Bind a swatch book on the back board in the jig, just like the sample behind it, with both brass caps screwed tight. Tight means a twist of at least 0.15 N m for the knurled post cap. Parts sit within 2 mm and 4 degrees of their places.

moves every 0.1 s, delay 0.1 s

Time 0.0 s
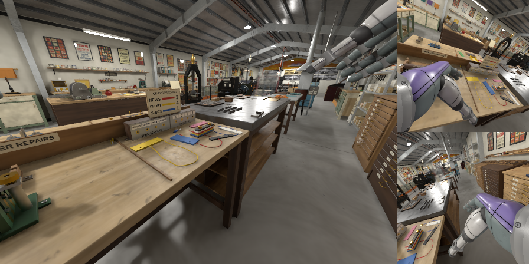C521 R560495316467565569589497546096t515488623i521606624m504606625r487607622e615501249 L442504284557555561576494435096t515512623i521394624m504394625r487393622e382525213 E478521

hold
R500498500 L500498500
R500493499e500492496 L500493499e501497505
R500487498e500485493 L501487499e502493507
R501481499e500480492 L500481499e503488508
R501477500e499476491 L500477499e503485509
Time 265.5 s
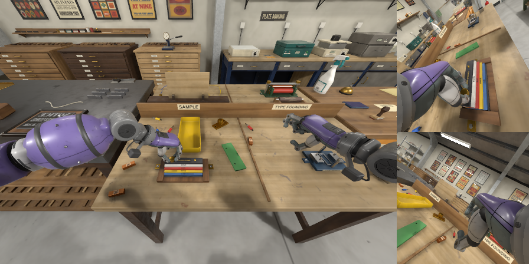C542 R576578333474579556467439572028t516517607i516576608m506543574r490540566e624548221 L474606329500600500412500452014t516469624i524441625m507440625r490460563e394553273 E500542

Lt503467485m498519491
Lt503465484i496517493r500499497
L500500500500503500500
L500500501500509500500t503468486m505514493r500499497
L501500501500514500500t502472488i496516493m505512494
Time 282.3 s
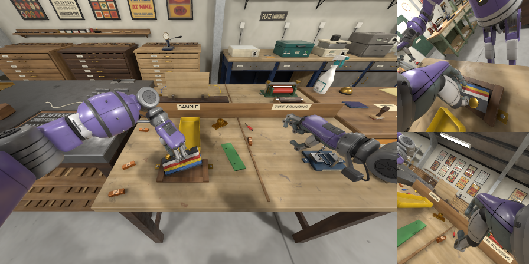C542 R576578333474579556467439572028t516517607i516576608m506543574r490540566e624548222 L476601328501600501420501561028t514475624i524430625m506433624r490460566e412552290 E500542

L489504501
Lm501493503
Lt501502500m501497501
Lt492481500m500502499
L501499500t491478500m500504499
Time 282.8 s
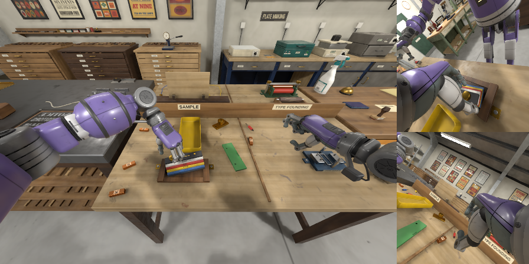C542 R576578333474579556467439572028t516517607i516576608m506543574r490540566e624547221 L474602328500600500420500560052t523495625i524430625m506427627r490460566e411552289 E500542

Lt494485499m500503499
hold
L500499500t499504499i500494500m500494499
L501495500t500508500i500492501m500492500
L503493501500496500500m500493500
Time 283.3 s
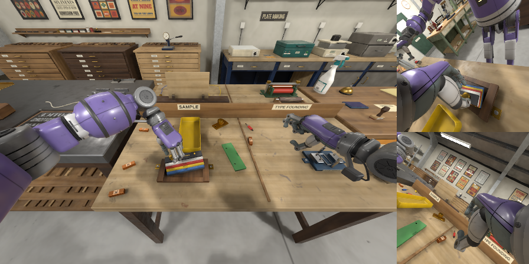C542 R576578333474579556467439572028t516517607i516576608m506543574r490540566e624548221 L474601328500600500420500560038t515479624i524427625m506427625r490460566e411552289 E500542

L507495502500487500500e494496498
L512497504500475500500i500499500e488497494
L514497504500461500500e481498487
L514497504500452500500e477497483
L513497504501451500500
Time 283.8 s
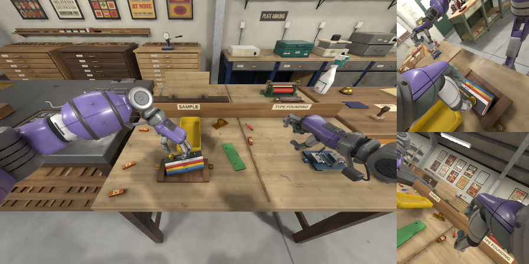C542 R576578333474579556467439572028t516517607i516576608m506543574r490540566e624548221 L479598330499600500402499518048t515485625i524422626m506422626r490460566e406550286 E500542

L512498504501453499500
L508498503501455499500
L503500501500455499500
L500500500500454500500
L499500500500452500500
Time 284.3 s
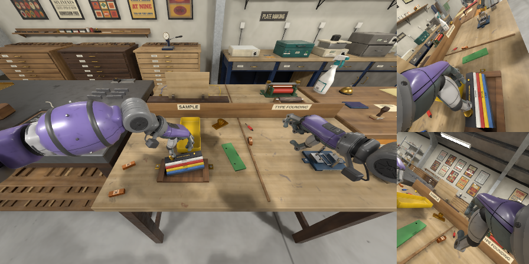C542 R576578333474579556467439572028t516517607i516576608m506543574r490540566e624547221 L483598331499600500424499435048t515485625i524422626m506422626r490460566e399548281 E500542

L500500501501450499500
L500501501501448500500
L500501500500450500500
L500500500500460500500
L500501499500474501500
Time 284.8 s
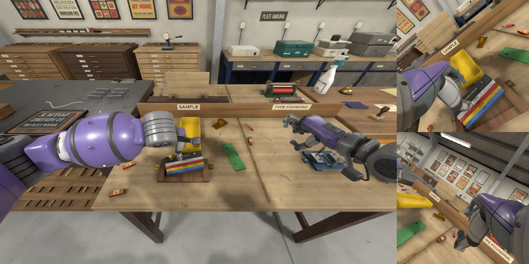C542 R576578333474579556467439572028t516517607i516576608m506543574r490540566e624548221 L483598331501600500504500400048t515485625i524422626m506422626r490460566e408555286 E500542

L499501499500488501500
hold
L500500500
hold
L500503500
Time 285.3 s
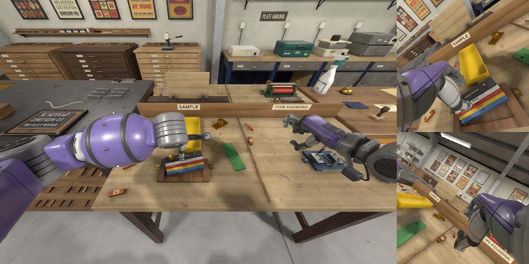C542 R576578333474579556467439572028t516517607i516576608m506543574r490540566e624548221 L483598331500600500520500402048t515485625i524422626m506422626r490460566e414557289 E500542

L499511500499500498500
L499518500499500496500
L499519500499500497500
L500516500499500498500
L500512500e498502498
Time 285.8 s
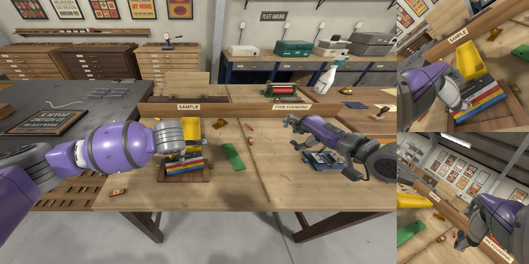C542 R576578333474579556467439572028t516517607i516576608m506543574r490540566e624547221 L483605331504600498520498402048t515485625i524422626m506422626r490460566e413560287 E500542

L500509500
L500504500
hold
hold
Lt500495500i500505500m500505500
L501501499t500494500i500506500
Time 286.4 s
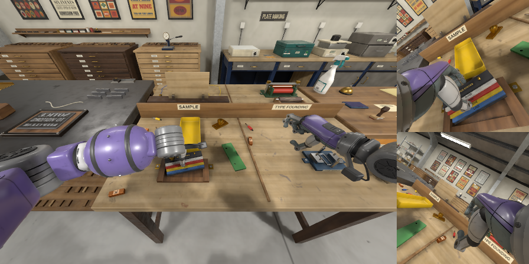C542 R576578333474579556467439572028t516517607i516576608m506543574r490540566e624547221 L483608331505600498520497402048t515485625i524422626m506422626r490460566e412561286 E500542

Li500506500m500505500
Lt500495500i500506500m500506500
Lt500495500i500506500m500506500
Lt500495500i500504500m500506500
Lt500499499m500501499
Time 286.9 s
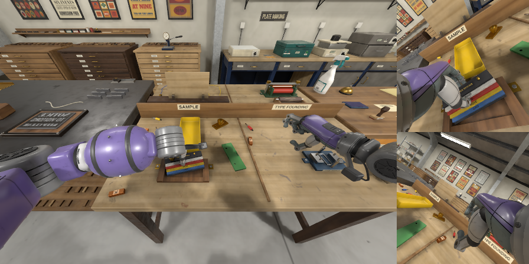C542 R576578333474579556467439572028t516517607i516576608m506543574r490540566e624547221 L483608331505600498520497402032t515478625i524431626m506431626r490460566e413562286 E500542

L500500500t500492498i499506498m500504498r500500499
Lt501484496i499509497m500507497r500500497
Lt502479495i499511497m499509497
Lr500500497
Lt502479494r500500497
Lm500509497r500500497
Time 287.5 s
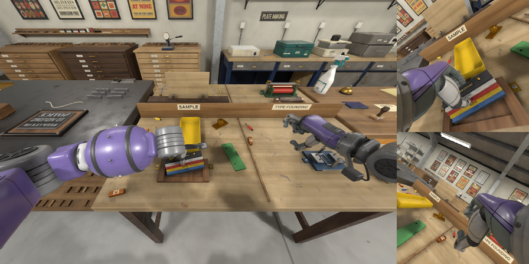C542 R576578333474579556467439572028t516517607i516576608m506543574r490540566e624547221 L483608331505600498520497402029t515476624i524432625m506432625r490460563e413562286 E500542

L501499500500500501500i498511497r500500497
L503498500499500502500
L503496500498501503500r500499497
L503495500498501503500
L502495500499502503500
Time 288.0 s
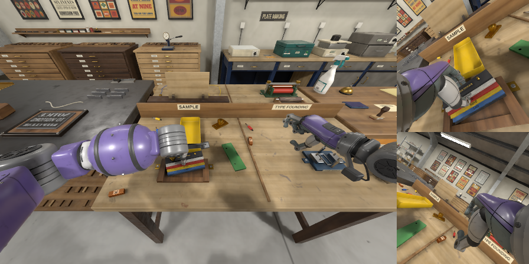C542 R576578333474579556467439572028t516517607i516576608m506543574r490540566e624547221 L484608331502600496520496402029t515476624i523432625m506432625r490460559e414561287 E500542

L501496499500504503500t501480495r500499499
L500496497500506502500
L499498496500507500500
L499499495500508500500r500499499
L499500495500509500500
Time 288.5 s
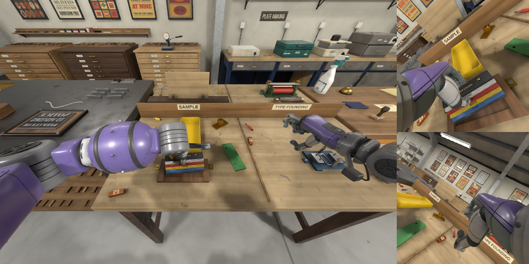C542 R576578333474579556467439572028t516517607i516576608m506543574r490540566e624547221 L484606330498600496512496401029t515476624i523432625m506432625r490458557e414560288 E500542

L499499496500507500500
L499500497499505500500
hold
hold
hold
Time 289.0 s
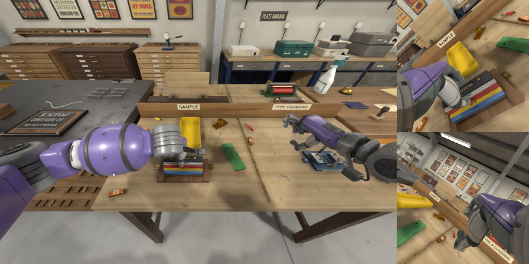C542 R576578333474579556467439572028t516517607i516576608m506543574r490540566e624547221 L483606328497600496500496400029t515476624i523432625m506432625r490457556e411559286 E500542

L500500500499500499500
L499501500498500498500
L499502500
L500503500
L500504500
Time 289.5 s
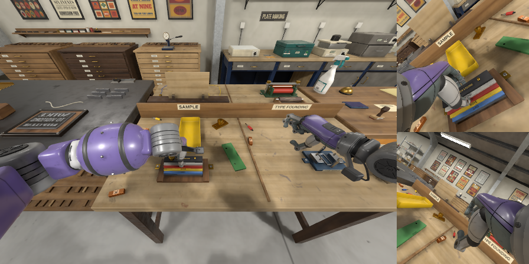C542 R576578333474579556467439572028t516517607i516576608m506543574r490540566e624547221 L483607328499600494500494400029t515476624i523432625m506432625r490457556e410559286 E500542

L500503500
L500502500
L500502500
L500502500
L500502500
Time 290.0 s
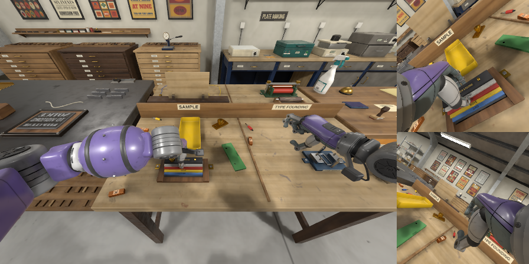C542 R576578333474579556467439572028t516517607i516576608m506543574r490540566e624547221 L483609328499600494500494400029t515476624i523432625m506432625r490457556e410560285 E500542

hold
hold
hold
R490501500500503500500 L500500500t501490498i500506499m500505499
R479500502500507500500 Lt500501500i500501500m500501500
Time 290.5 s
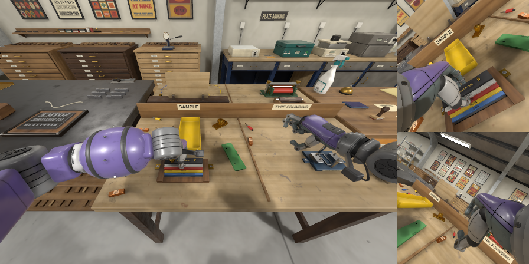C542 R576578333474579556467439572028t516517607i516576608m506543574r490540566e624547221 L483610328499600494500494400029t515476624i523432625m506432625r490457556e410561285 E500542

R466498505500512500500 Li500499500m500499500
R457499506500516499500 L500499500t500501500i500498500m500498500
R452497507501518499500 Lt500501500i500498500m500498500
R451496508501519500500 Lt500502500i500497500m500497500
R457496507501517500500 L500498500t500506500i500493500m500494500r500501504
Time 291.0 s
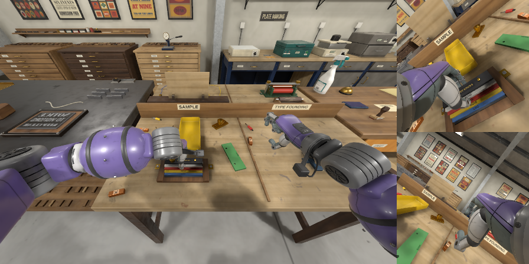C542 R557578336488579560485439578028t516517607i516576608m506543574r490540566e605585231 L483610328499600494500494400034t515479625i524430626m506430626r490457556e411561285 E500542

R469497504500511499500 L499497500t500505500m500494500r500502506
R482499502500506500500 L500494500r500503507
R493500501 L500492500t500501500r500501505
L501489499r500500504e499492503
L500488499
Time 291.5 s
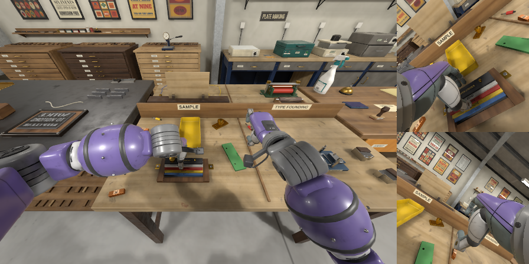C542 R542577338499579562500438579028t516517607i516576608m506543574r490540566e584599244 L483607328499600494500494400046t515484625i524423626m506423626r490460563e410560285 E500542

L495486501502500500500
L488484504506500500500r500500501
L479479506513500500500
L473475506520500500500
L468472507526500499500
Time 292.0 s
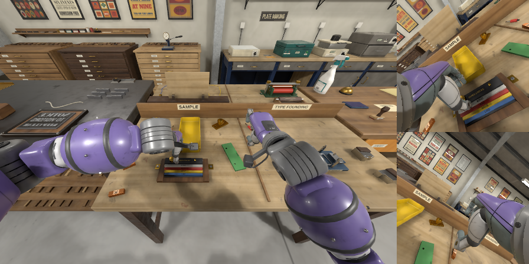C542 R543577338499579562499438579028t516517607i516576608m506543574r490540566e584599243 L478599330499600504500504400046t515484625i524423626m506423626r490460566e405555283 E500542

L468472507527501499500
L468471507527501500500e469492468
L469472507526500500500e472491467
L474477507520500499500
L481483506513500500500
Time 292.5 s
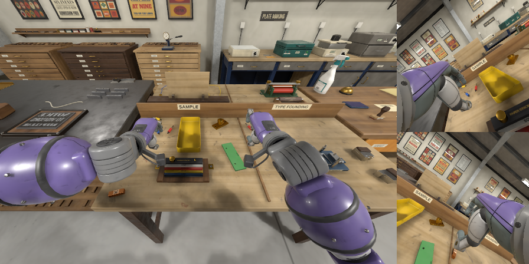C542 R543577338499579562499438579028t516517607i516576608m506543574r490540566e584599244 L461582335500586551500551414046t515484625i524423626m506423626r490460566e388551267 E500542

L488491503507500500500
hold
hold
hold
L500500501e500506499
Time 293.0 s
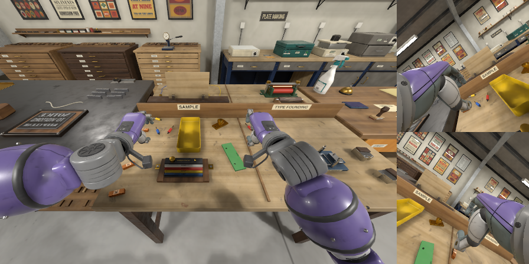C542 R543577338499579562499438579028t516517607i516576608m506543574r490540566e584599243 L455577337501579562500562421046t515484625i524423626m506423626r490460566e384550261 E500542

Le501515495
Le503522492
Le504524491
Le505525491
Le507527491
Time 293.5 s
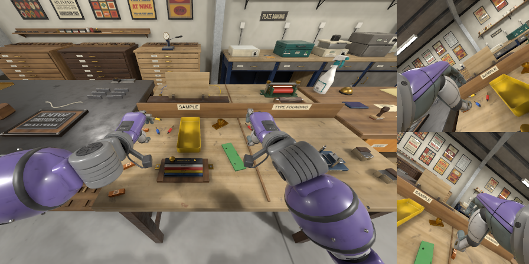C542 R543577338499579562499438579028t516517607i516576608m506543574r490540566e584599244 L455577337501579561500561421046t515484625i524423626m506423626r490460566e385558258 E500542

Le509529490
Le512531489
Le514531489
Le518533488
Le522534487
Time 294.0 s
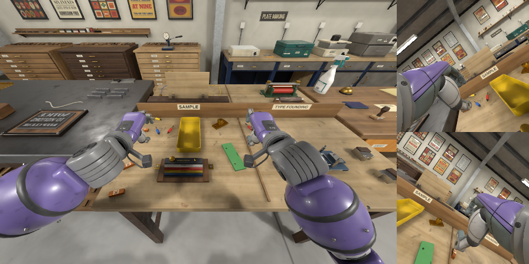C542 R543577338499579562499438579028t516517607i516576608m506543574r490540566e584599244 L455577337501579561500562421046t515484625i524423626m506423626r490460566e391574252 E500542

Le525534487
Le529534488
Le533534488
Le538532489
Le541529489
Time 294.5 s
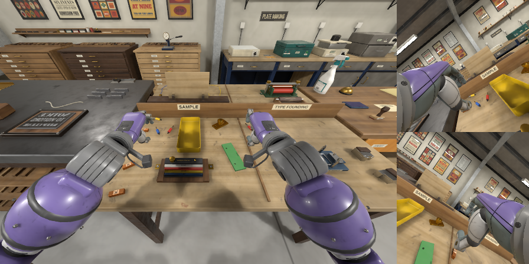C542 R543577338499579562499438579028t516517607i516576608m506543574r490540566e584599244 L455577338501579562500562421046t515484625i524423626m506423626r490460566e406593245 E500542

L500501500e544527490
Le544523492
Le528512496
R500499500
hold
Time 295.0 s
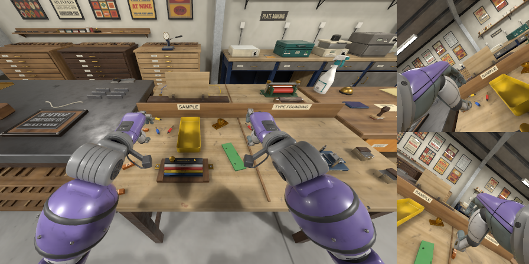C542 R543577338499579562499438579028t516517607i516576608m506543574r490540566e584599244 L455577337501579562500562421046t515484625i524423626m506423626r490460566e426605241 E500542

hold
hold
B500499499
B500498494
B500495486
B500492478
